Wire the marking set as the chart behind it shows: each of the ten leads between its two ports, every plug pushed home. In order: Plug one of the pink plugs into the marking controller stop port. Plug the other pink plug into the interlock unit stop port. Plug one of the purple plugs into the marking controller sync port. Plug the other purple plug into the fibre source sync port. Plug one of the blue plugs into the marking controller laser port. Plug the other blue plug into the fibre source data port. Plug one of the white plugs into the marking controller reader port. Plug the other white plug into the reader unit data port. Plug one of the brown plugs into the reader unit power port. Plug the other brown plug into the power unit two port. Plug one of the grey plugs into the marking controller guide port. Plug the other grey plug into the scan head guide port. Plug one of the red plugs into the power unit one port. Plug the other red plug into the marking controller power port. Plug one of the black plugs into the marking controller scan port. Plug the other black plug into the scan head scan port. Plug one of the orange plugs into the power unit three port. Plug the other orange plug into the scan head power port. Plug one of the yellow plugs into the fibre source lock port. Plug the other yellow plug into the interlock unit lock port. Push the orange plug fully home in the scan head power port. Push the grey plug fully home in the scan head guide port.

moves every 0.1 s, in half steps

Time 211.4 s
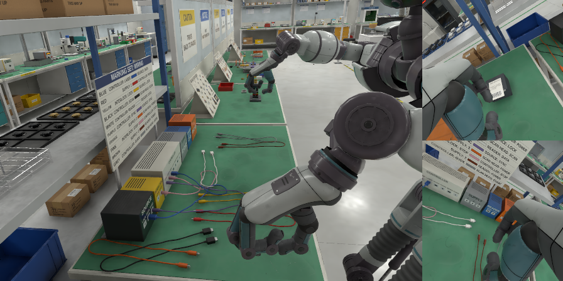C524 R553596585500600500405500531010t524537633i526580635m509554593e687563613 L520598340500600500600500503009t524463633i526420635m509446593e641554275

hold
B500498500
B500495500
B500492500
B500489500
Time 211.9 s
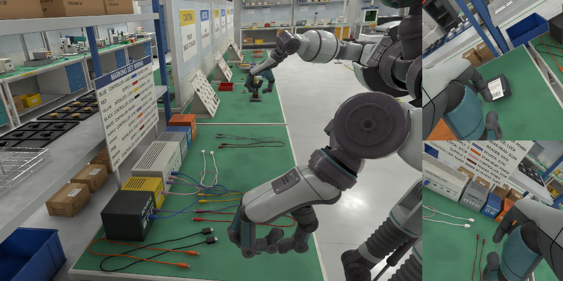C524 R554596586500600500405500532010t524537633i526580635m509554593e687563614 L521598341500600500600500503009t524463633i526420635m509446593e641554277

B500486500
B500484500
B500482500
B500479500
B500476500
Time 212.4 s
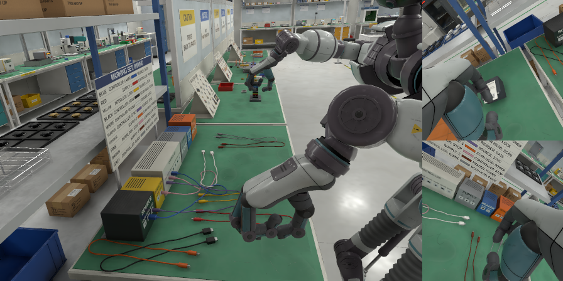C524 R555596594500600500405500532010t524537633i526580635m509554593e688563623 L522598349500600500600500503009t524463633i526420635m509446593e643554285

B500473500
B499471500
B499470500
B500468500
B500466500
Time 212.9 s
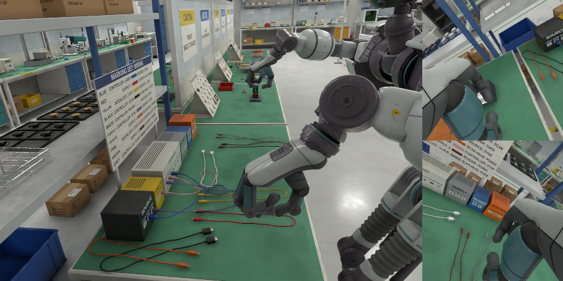C524 R557596609500600500405500532010t524537633i526580635m509554593e691563638 L524598364500600500600500503009t524463633i526420635m509446593e645554300

B500464500
B500463501
B500461501
B500460500
B499460500
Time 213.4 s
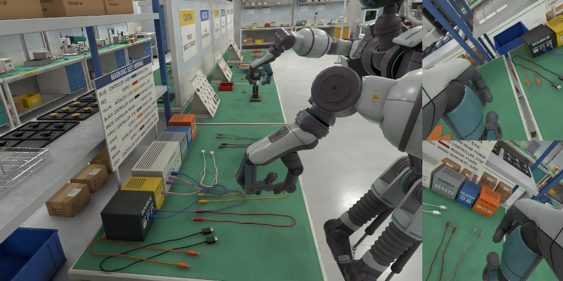C524 R560596627500600500405500531010t524537633i526580635m509554593e693563657 L527598382500600500600500504009t524463633i526420635m509446593e648554320

B499459500
B500459500
B500458500
B500458500
B500458500
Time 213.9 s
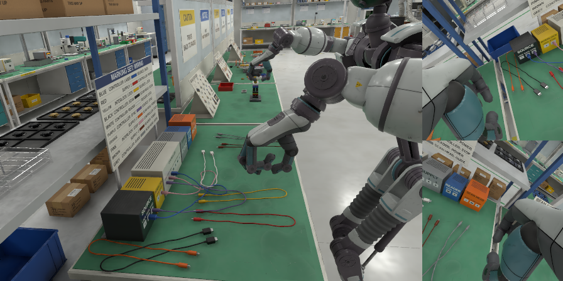C524 R563596651500600500405500531010t524537633i526580635m509554593e696563679 L531598406500600500600500504009t524463633i526420635m509446593e651554341

B500459500
B499459500
B499460500
B500461500
B500462500
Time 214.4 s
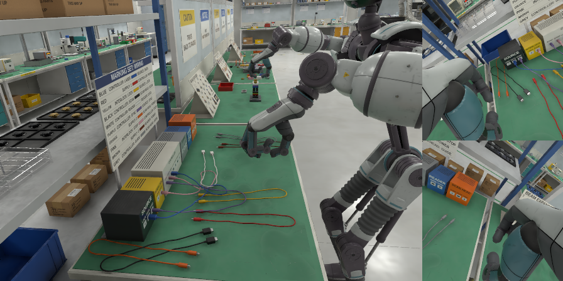C524 R566596670500600500405500531010t524537633i526580635m509554593e700563699 L534598425500600500600500504009t524463633i526420635m509446593e654554362

B500464500
B500465501
B500467501
B499468500
B499471500
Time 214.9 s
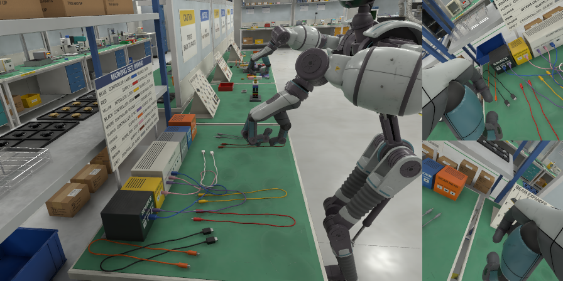C524 R569596689500600500405500531010t524537633i526580635m509554593e702563717 L537598444500600500600500504009t524463633i526420635m509446593e657554380

B500473500
B500475500
B500477500
B500480500
B500483500
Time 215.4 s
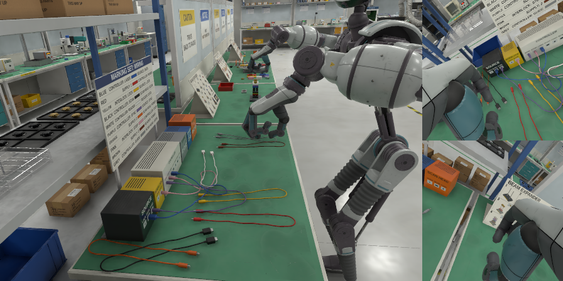C524 R571596702500600500405500531010t524537633i526580635m509554593e704563730 L539598457500600500600500504009t524463633i526420635m509446593e659554392

B500485500
B500488500
B500491500
B500494500
B500496500
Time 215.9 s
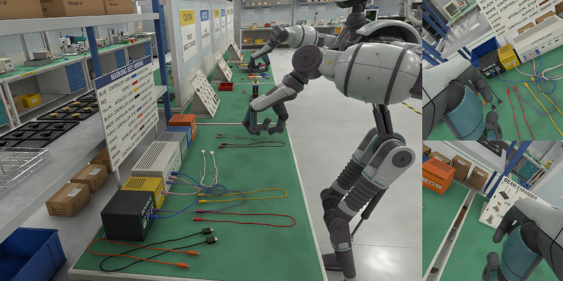C524 R572596708500600500405500531010t524537633i526580635m509554593e705563736 L539598463500600500600500504009t524463633i526420635m509446593e660554398

hold
hold
hold
L491512522500498500500
L482524551500496500500
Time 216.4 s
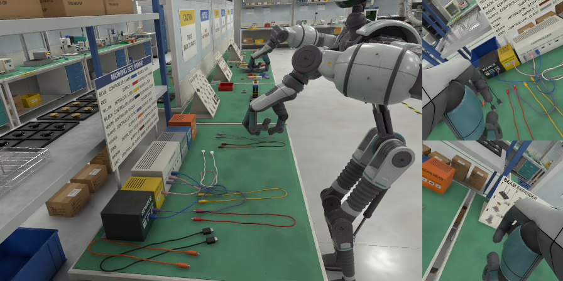C524 R572596708500600500405500531010t524537633i526580635m509554593e705563736 L539598464500600500600500504009t524463633i526420635m509446593e659554398

L466538583500494500500
L456548605500494500500
L453554617500494500500
L457556618500492500500
L461554618500492500500
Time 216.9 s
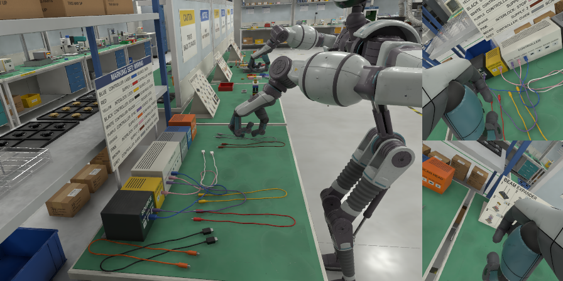C524 R571596708500600500405500531010t524537633i526580635m509554593e705563736 L529611490501600500599499510009t524463633i526420635m509446593e626550401

L466552618500492500500e344496549
L466552618499492502500e345498563
L461552618499492502500e350506573
L459556617500492500500e356516584
L457554616502492501500e364520596
